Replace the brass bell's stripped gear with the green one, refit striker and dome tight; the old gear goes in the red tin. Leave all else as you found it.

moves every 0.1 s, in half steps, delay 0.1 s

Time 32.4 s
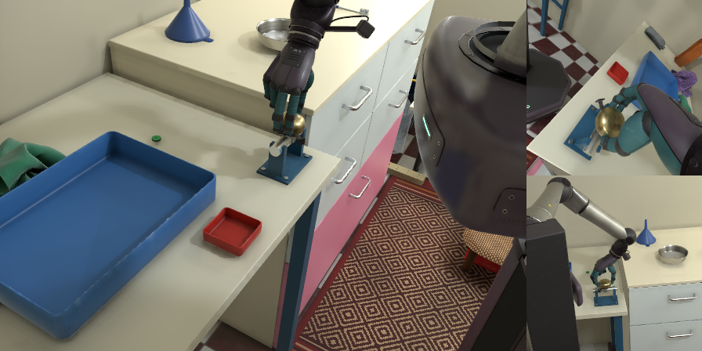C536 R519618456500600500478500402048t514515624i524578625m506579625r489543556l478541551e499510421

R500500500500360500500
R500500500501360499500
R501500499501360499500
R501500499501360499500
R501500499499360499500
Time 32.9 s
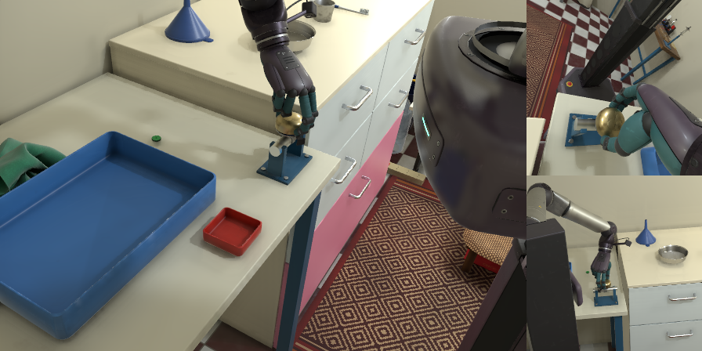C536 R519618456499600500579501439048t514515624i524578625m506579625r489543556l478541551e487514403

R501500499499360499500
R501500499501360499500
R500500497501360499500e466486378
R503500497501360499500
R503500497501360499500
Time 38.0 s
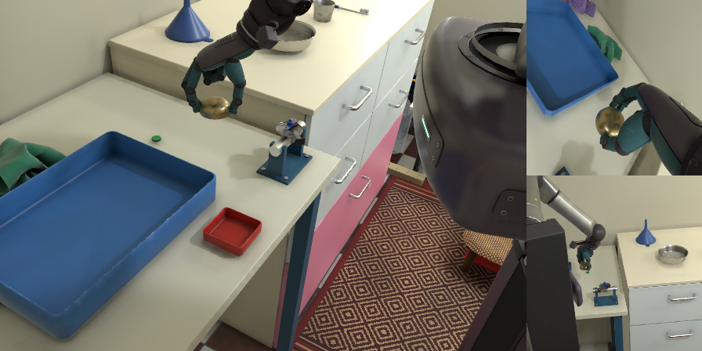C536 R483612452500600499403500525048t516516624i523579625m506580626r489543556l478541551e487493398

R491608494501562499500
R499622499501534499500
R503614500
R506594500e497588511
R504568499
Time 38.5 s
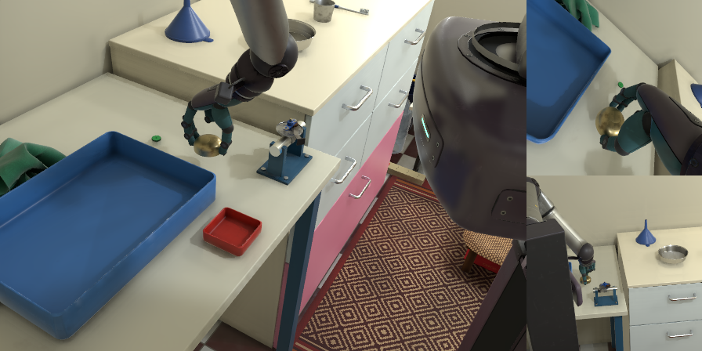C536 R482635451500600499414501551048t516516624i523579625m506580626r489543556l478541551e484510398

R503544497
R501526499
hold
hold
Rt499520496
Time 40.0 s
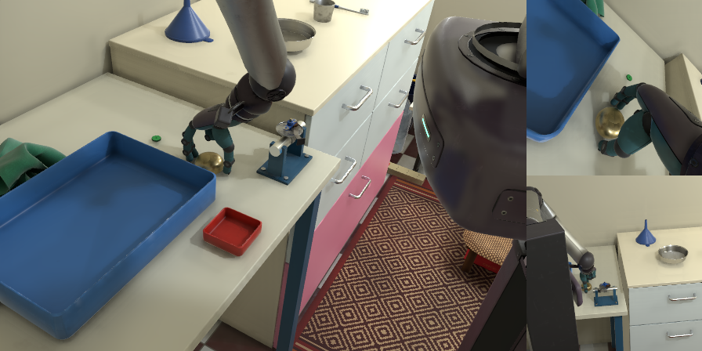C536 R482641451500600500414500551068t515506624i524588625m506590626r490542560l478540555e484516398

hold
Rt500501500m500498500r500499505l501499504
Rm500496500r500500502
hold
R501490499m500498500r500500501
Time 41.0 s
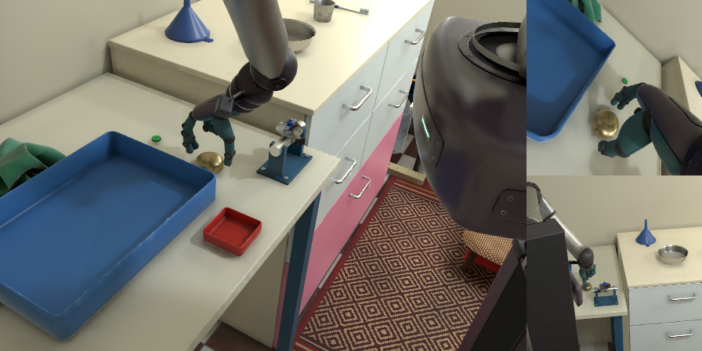C536 R482634451500600500414500551066t515506624i523588625m506587625r490540566l479539560e484510397

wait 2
R501498499
hold
R501494499t500506500i500494500m500494500
R501478499t500512500i500488500m500488500
R503456500t500511500i500488500m500488500e500466492
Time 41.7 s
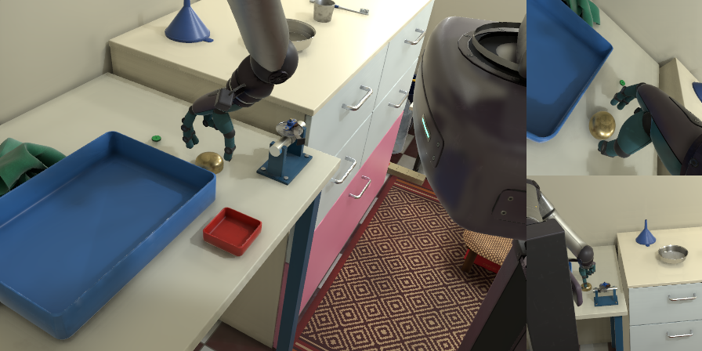C536 R482632451500600500414500551055t515512624i524582626m506582625r490540566l479539560e484508397

R508422500501500501500t500511500i500488500m500488500e503440486
R521396501t500510500i500495500m500493500e508416483
R557390505503500506500t500508500i500495500m500495500
R595400510504500510500t500503500i500496500m500496500
R630432514507500513500t500503499m500498499
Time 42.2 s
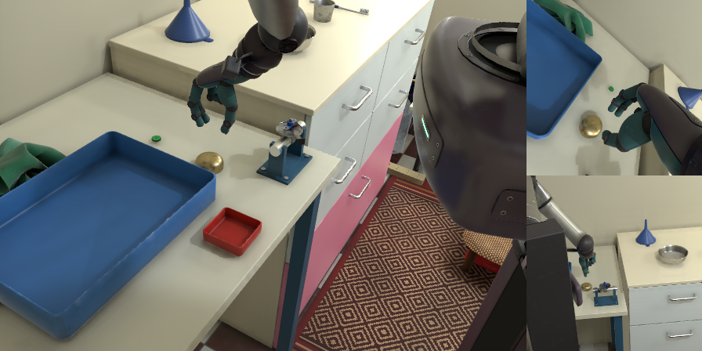C536 R487615452498600501414498551030t515525625i524570626m506570625r490540566l479539560e487493396

R649464515507500516500t501514496i499492498m500492498r500500498l500501498e540512582
R651488515509500514500t500505499i500497499m500498499r500500499l500501500e547542597
R639500514509500514500t501511498i500494499m500495499r500500497l500501498e551554599
R602516511506500511500t500492502i501504501m500504501r500500501l501500501e545556582
R565528505m500503502
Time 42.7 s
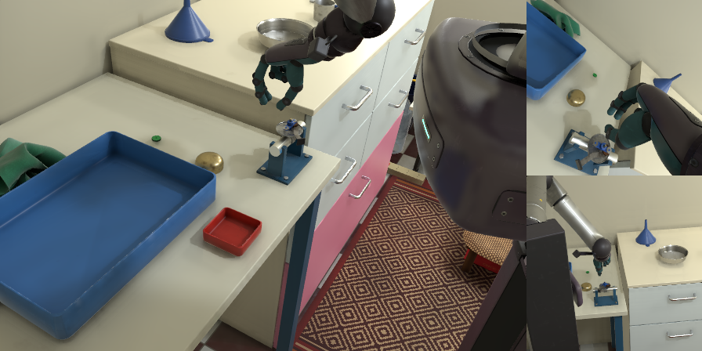C536 R516608455488599508415486550012t516535622i523563624m506563624r490540564l478540558e496499414

R530524501
R513512499
hold
hold
hold
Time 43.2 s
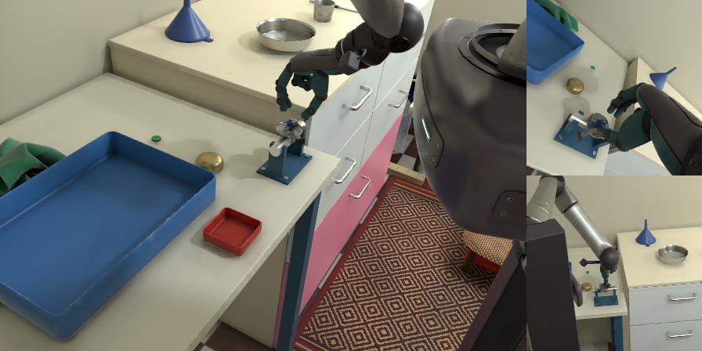C536 R521612456486599508415484550026t515526624i524567625m506567626r490540566l479539559e498503418

R497510497
R491520494
R491528494
R494528494
R500522497
R501516499
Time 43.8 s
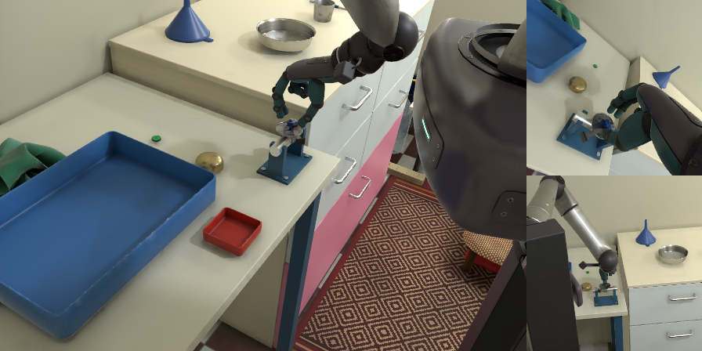C536 R520617455486599508415484550026t515526624i524567625m506567626r490540566l479539559e498506418

R501510499
hold
hold
hold
Rt500505500i500496500m500494499
hold
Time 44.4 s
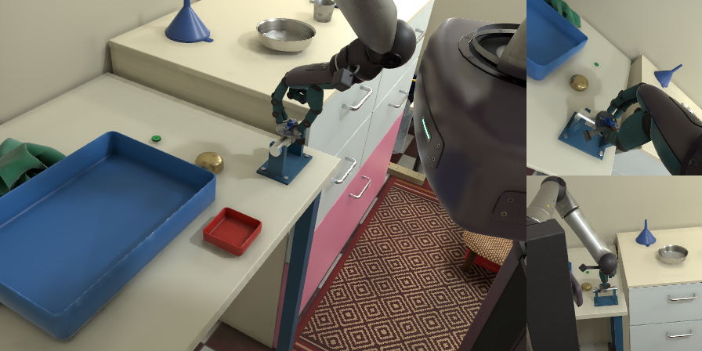C536 R520618455486599508415484550021t515528624i524566625m506564625r490540566l479539559e498507419

Ri500495500m500495500
Rt500504500i500495500m500496500
Ri500495500m500496500
Rt500504500i500495500m500495500
Rt499504500i500495500m500496500
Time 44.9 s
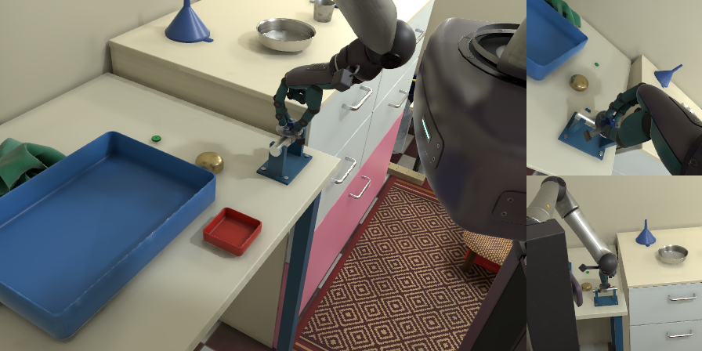C536 R520618455486599508415484550008t516534624i524558626m506557625r490540566l479539559e498507419

Rt499504500i500495500m500495500
Rt500502500i499500500m500501500
Rt501503499i499498499m500498499r500500499l500500499
R504494499r500500498l500500498
R503482500r500500497l500500497
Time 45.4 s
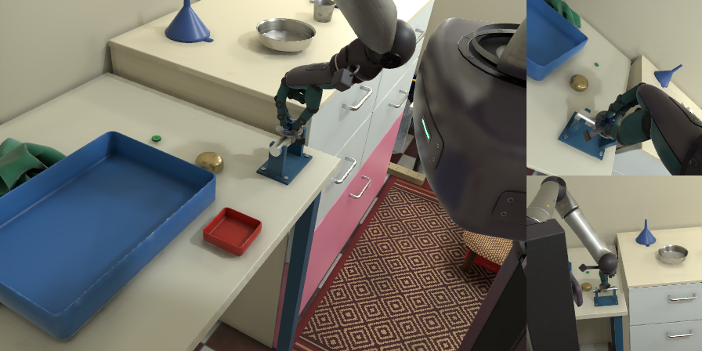C536 R520618455486599508415484550006t516536624i524557626m506556626r490540564l479539558e498507419

R501472499t500502499
R501464499r500501498
R501462499
R501464499
R503472497m500499499r500500499
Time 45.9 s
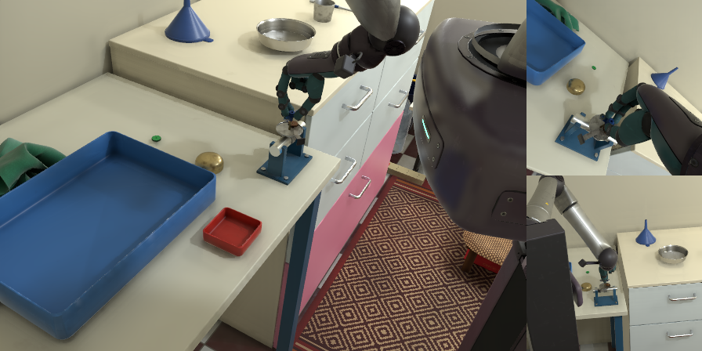C536 R520611456486599508415484550006t515535624i524557626m506556625r490541562l479539556e498501417

Re496494493
hold
hold
hold
R484498510
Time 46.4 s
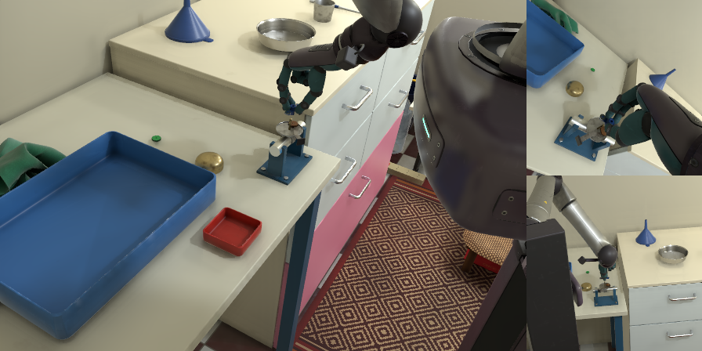C536 R520610455486599508415484550006t515535624i524557625m506556625r490541562l479539556e497500416

R463498523
R432498543
R410498557
R386498570e482488470
R373500577e482496473
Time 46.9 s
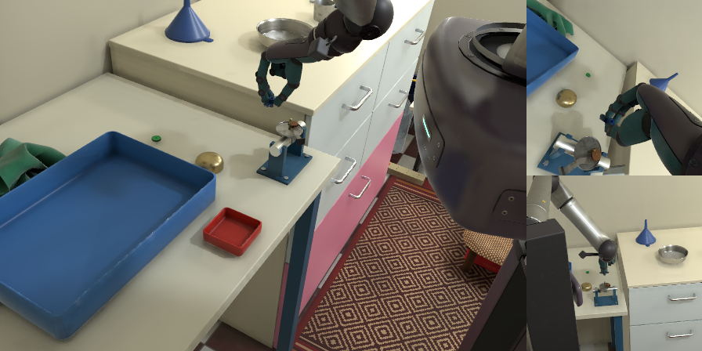C536 R505610465486599508415484550006t515535624i524557625m506556625r490541562l479539556e495497412

R373516577e486518486
R384534571e492538500
R417568553e494562509
R448594533e500584517
R477610514
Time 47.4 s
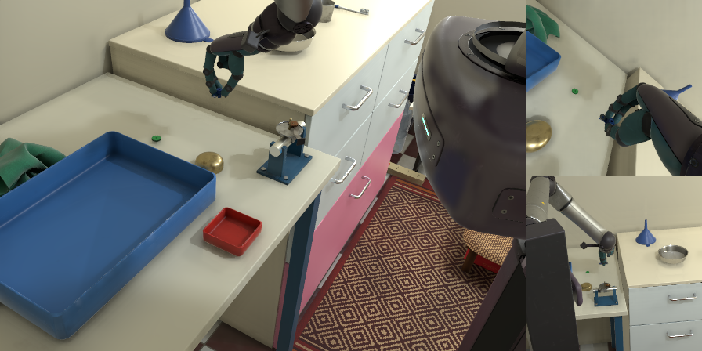C536 R483620478487599507415485550006t515535624i524557625m506556625r490541562l479539556e493506412

R493606504
R501586499
R503562497
R504542499
R503528497
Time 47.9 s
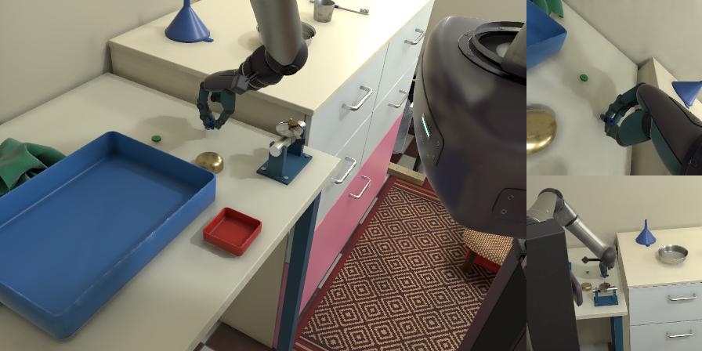C536 R482637479486599508415484550006t515535624i524557625m506556625r490541562l479539556e495520415

R501516499
hold
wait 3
Rt500501500i500499500m500499500
Rt500499500i500501500m500501500
Rt500497500i500504500m500504500
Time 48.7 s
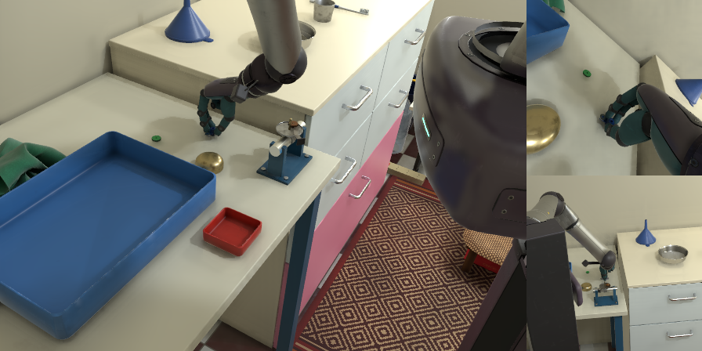C536 R482639479486599508415484550007t515535624i524557626m506556625r490541562l479539556e495522416

Rt500495500i500506500m500506500
Rt500492500i500510500m500510500r500500502l500500502
Rt500494500i500507500
Rr500499503
Rr500500502l500500502
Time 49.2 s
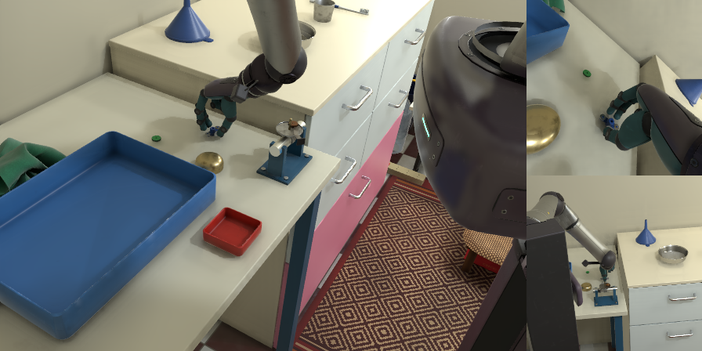C536 R482639479486599508415484550024t515527624i524567626m506566625r490541563l478539558e495522416

Rr500500502
Rl501500501
hold
R501496499
R501482499
R501468499
R501458499
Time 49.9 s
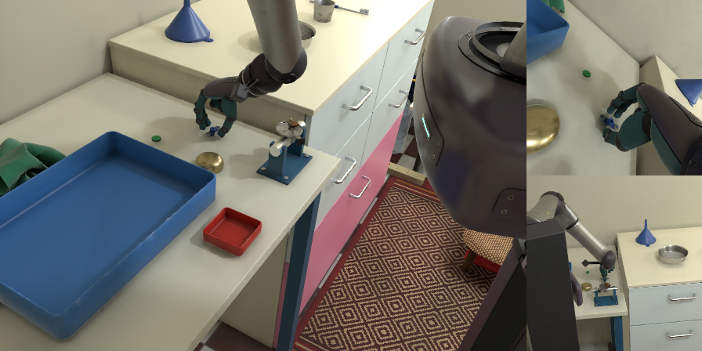C536 R482637479486599508415484550025t515526624i524567626m506567625r490541566l479539560e495520415

R503460497e491474492
R501470499
hold
hold
hold
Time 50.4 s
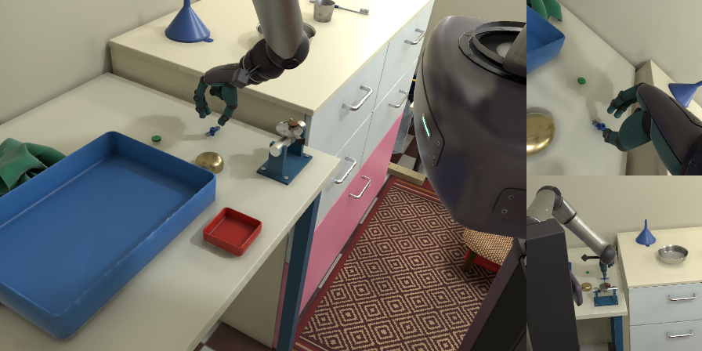C536 R482632479486599508415484550025t515526624i524567626m506567625r490541566l479539560e494516414

hold
Rt500499501i500502501
Rt500491502i499511502m499493496
Rt500477502i497525502m499481478
Rt500468499i495531498m500477460
Rt500471497i495525496m499487459
hold
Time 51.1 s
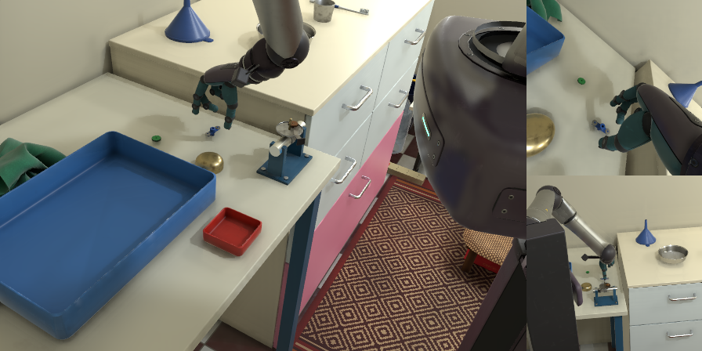C536 R482632479486599508415484550061t515495625i519600626m505543586r490541566l479539560e494516414

Ri496506498m501498492
Rm501500496
hold
R501490499t500515501i499489501m500501498
R501474499t500516501
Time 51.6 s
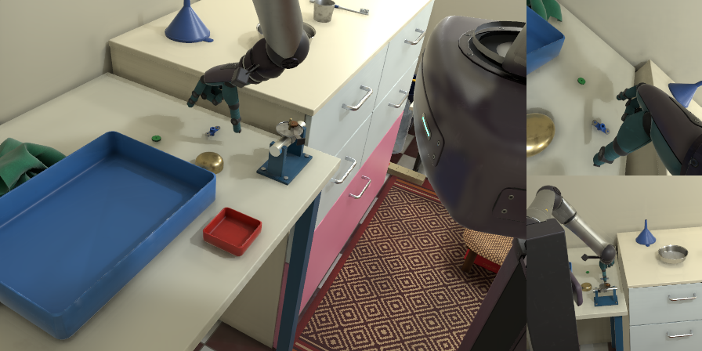C536 R482632479486599508415484550066t515491624i515602625m506544574r490541566l479539560e494516414

R506448497500498500500t500514498i500487500
R511420494500496500500t500509492i500487489
R530404484499488499500t501511485i501486484
R555400470499478496500t501509486i501489485e504426493
R583416456497466494500t501511490i501490492e511446503
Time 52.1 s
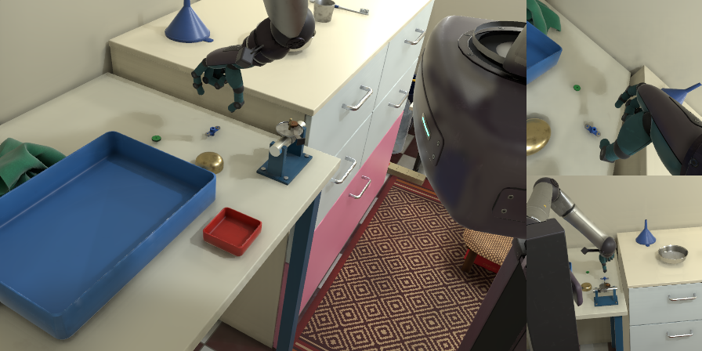C536 R485618478486599507413485547034t516513613i516580612m506544575r490541566l479539560e494503413

R607444446497456492500t501510496i501490498
R623472439496450490500i501494499
R630488435496446490500t500503499i501495500
R621504437496450490500
R606520445497456492500
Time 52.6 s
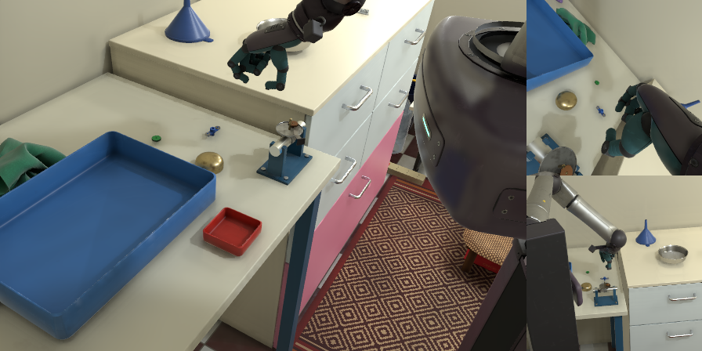C536 R508609466491600503402491516017t517524607i517568608m506544575r490541566l479539560e498501417

R578536459497468494500t501502500i500499500
R548542474499480496500t501503500e513548521
R524536487e506538511
R510522493t500502499i501496499m500500499
Rt500501500i500499500m500500499
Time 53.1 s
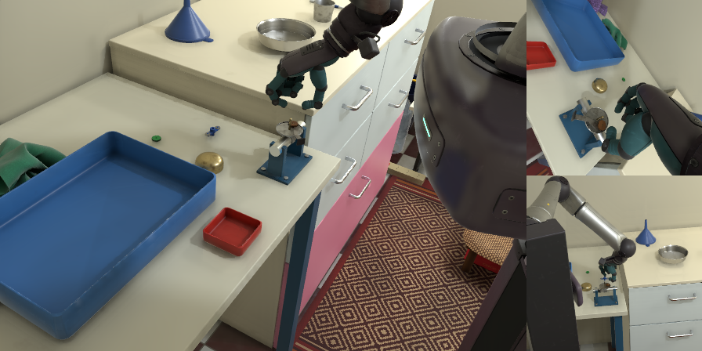C536 R521616459495600500400495497013t518527606i518566608m506544574r490541566l479539560e500509422

Rt500503499i500496499r500500499l500500499
Rt500500501i499502500m500500501r500499500l500499500
Rm500500501
Rr500500501l500500501
hold
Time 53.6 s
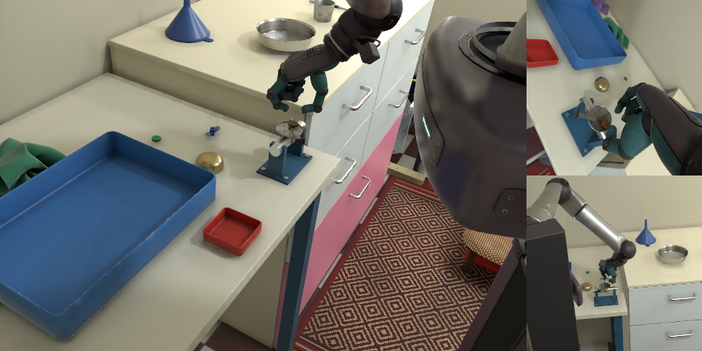C536 R521616459495600500400495497013t517527607i517567607m506544574r490540566l479539560e500509422

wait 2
R501510499
R503520497
R503528497
R504528499
R504524499
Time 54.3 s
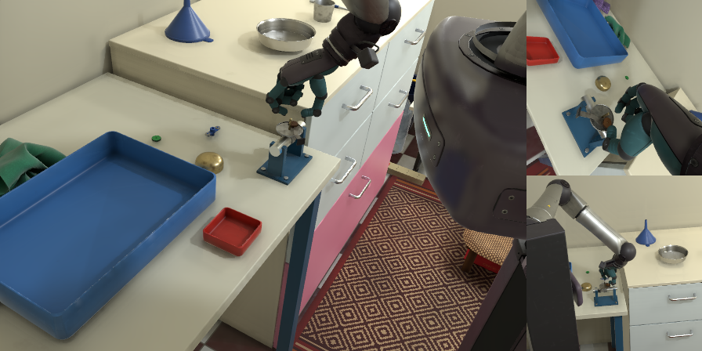C536 R521621459495600500400495497013t517527607i517567607m506544574r490540566l479539560e501512423

R503518497
R501510499
hold
hold
hold
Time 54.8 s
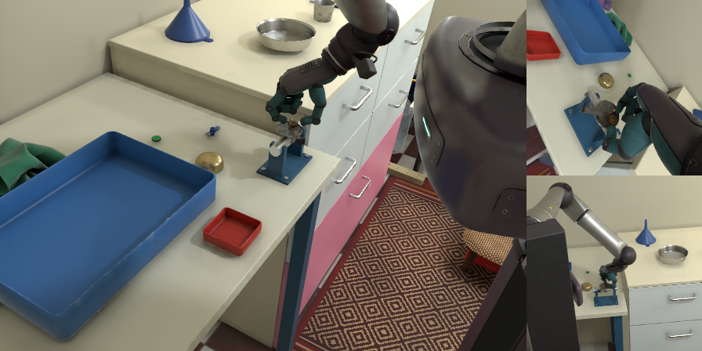C536 R521623459495600500400495497013t517527607i517567607m506544574r490540566l479539560e502514423

Rt500505500i500495501
hold
Ri501495500
Ri501494500
Rt500501500i501494500
Rt500502500i500499500
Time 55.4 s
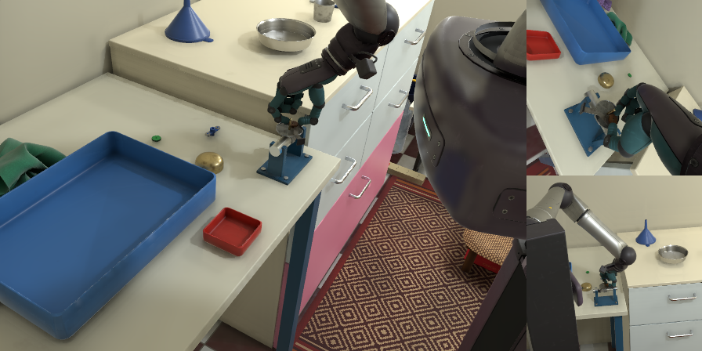C536 R521623459495600500400495497005t517532607i518561609m506544574r490540566l479539560e502514423

Rt500500498i500498498m500500499r500500499l500500499
Rt501502498i501496497m500500497r500500497l501500497
hold
R503496497i501494498m500500497r500500497l501500497
R503492497t500503499m500500497r500500497l501500497
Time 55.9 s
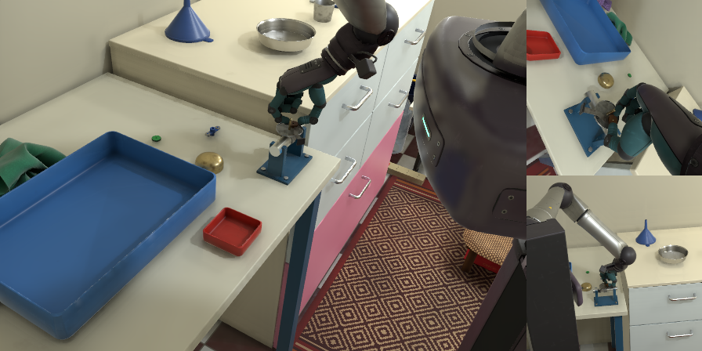C536 R521623459495600500400495497005t518532606i518561608m506544571r490540563l479539557e502514423

R503490497m500500497r500500497
R503486497m500500497r500500497l500500498
R504484499m500500497r500501497l500501498
R503480500
R504476501t500502499i501495498m500500497l500501499
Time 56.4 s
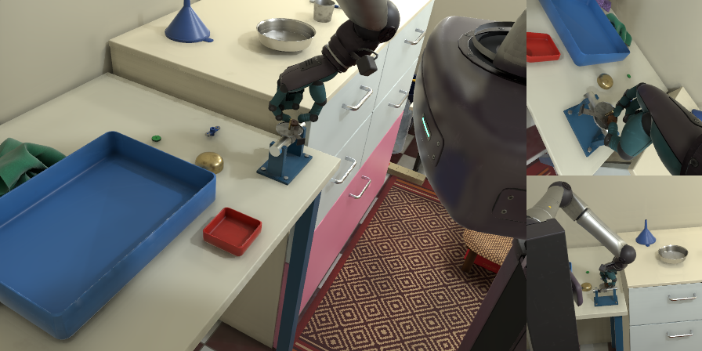C536 R521621459495600500400495497000t518535605i519556607m506544567r490541559l479540553e501512423

R501472501t500502499m500501498r499501499l500501499
R501470501t500502501i500497501m500500509r500499508l500499507
R504472501t500503502r500499508
R504478501t500503501i500497501
R503488500t500504500m500500502
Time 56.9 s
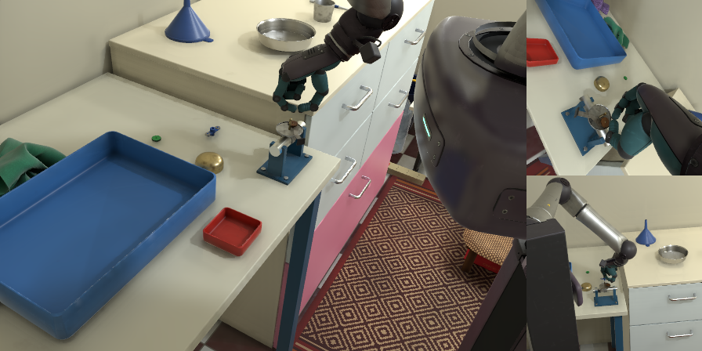C536 R522615460495600500400495497000t518538606i519552608m506543574r490540566l479539560e501508422

Rt500504500
Rt500504500
R501500499500502500500t500501500i500500499
R503500497500504500500t500496500i500505500
R503502497499510501500t500490501i499511500
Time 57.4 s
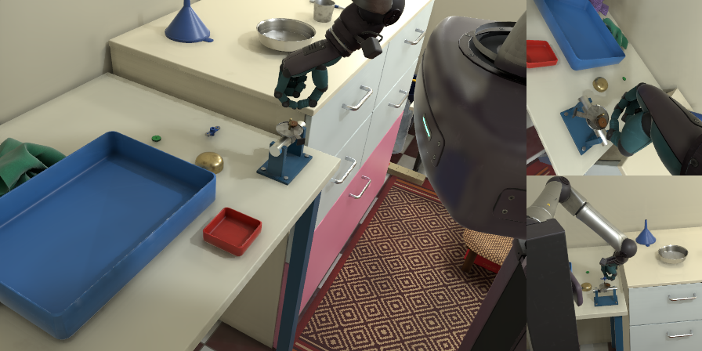C536 R521615460495600500400495498000t518540607i519553608m506543574r490540566l479539560e501507422

R503502497499514501500t500488501i498513500
R501504496500520500500
R500506497500524500500t500495500
R499506496500528500500t500498499
R500506497500530500500
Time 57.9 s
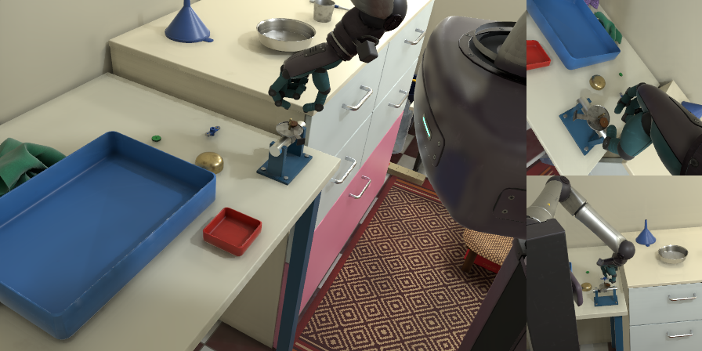C536 R521616460495600500401495511012t518528608i517566608m506543574r490540566l479539560e501506422

R501506496500528500500t500500499
R501506496500526500500
R501506496500522500500
R500504497503518500500
hold
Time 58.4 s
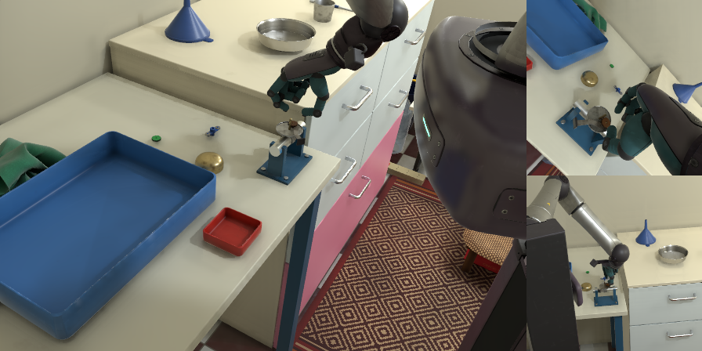C536 R521617459495600501405495530012t518527607i517566608m506543574r490540566l479539560e500504421

R500500497500506500500
R501498499500502500500
hold
hold
R501514499
R501526499
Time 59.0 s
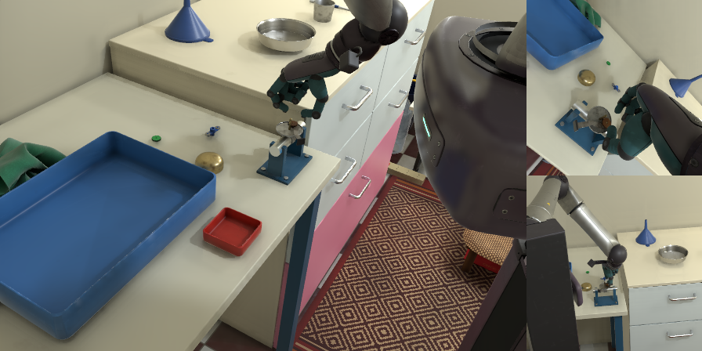C536 R521618459495600502406495533012t518527607i517566608m506543574r490540566l479539560e500504421

R504532499
R504526499
hold
hold
R501500499
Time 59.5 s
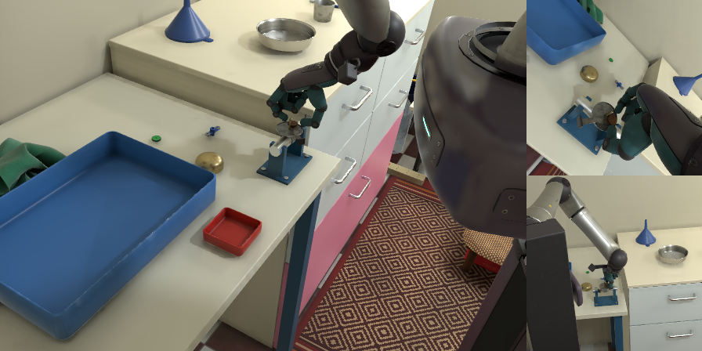C536 R521623459495600502406495533012t518527607i517566608m506543574r490540566l479539560e501508422

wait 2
Rt500505500i501495500
hold
Ri501495500
Rt500502500i500494500
Ri500495500
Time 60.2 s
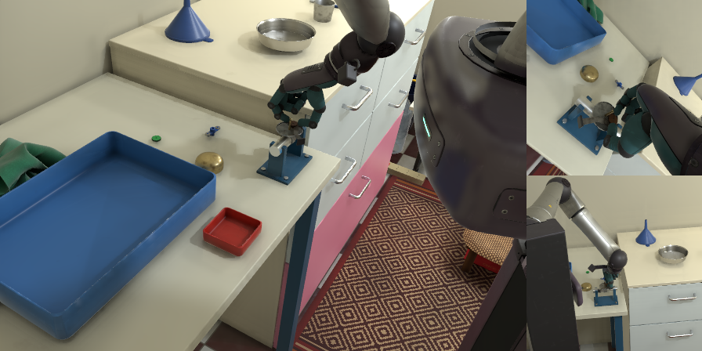C536 R521623459495600502406495533005t518532607i518561608m506543574r490540566l479539560e501508422

Rt500497499i500499499
Rt500501498i501497497m500500499r500500499l500500498
Ri501496497m500500497r500500497
Rt500503499i501495498l501500497
Rm500500497r500500497
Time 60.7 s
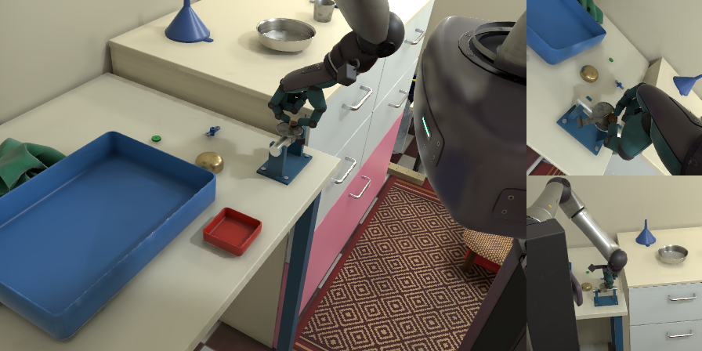C536 R521623459495600502406495533005t518532606i518560608m506543572r490540564l478539558e501508422

Rm500500497r500500497l501501497
Rm500500497r500500497
Rm500500497r500500497l500500498
Rm500500497r500501497l500500498
hold
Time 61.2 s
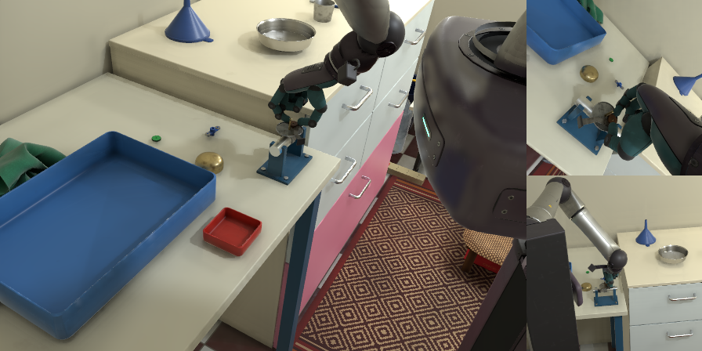C536 R521623459495600502406495533004t517533606i518561609m506543567r490540559l479540554e501508422

R501498499m500501498l500501498
R501496499
R501494499m500501498r499501499l500501499
R501492499
R501490499
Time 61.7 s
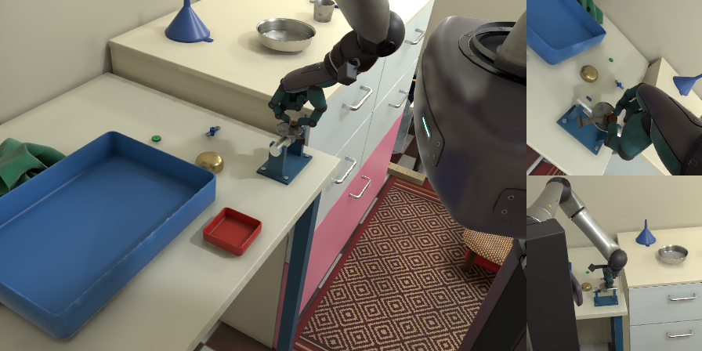C536 R521622459495600502406495533005t517532606i518561609m506545564r490542558l478541552e501508422

R501488499
R501486499e493492493
R501482499e497492494
R503478500e497490494
R504474501
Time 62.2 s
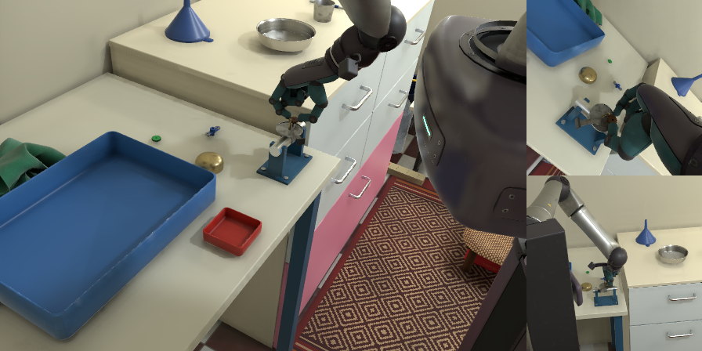C536 R521619459495600502406495533005t517532606i518560609m506545564r490542557l478541552e500506421

R504470501
R504472501
R501480501
hold
hold
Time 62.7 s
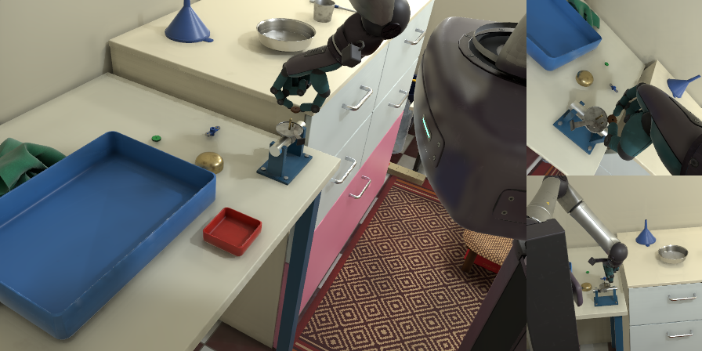C536 R521615460495600502406495533005t517532606i518560609m506545564r490542557l478541552e500502420

hold
R496496482499502499500
R487496462500504497500
R474498432497508494500
R464504408497510492500
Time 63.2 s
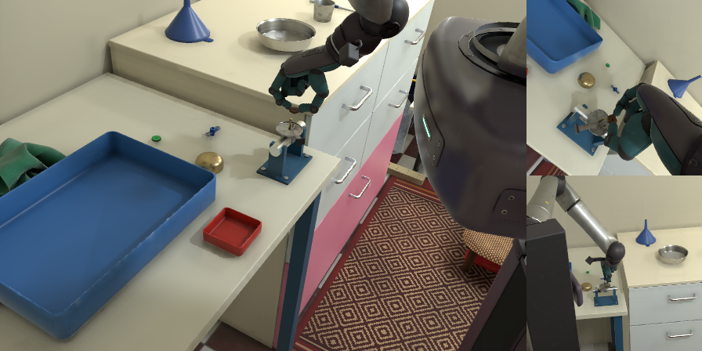C536 R519614453497600501407497536005t517532606i518560609m506545564r490542557l478541552e497500417

R456520388496512490500e446486421
R453536377496514490500e442502411
R452552373494514489500
R452560373494514489500
R452558373494514489500
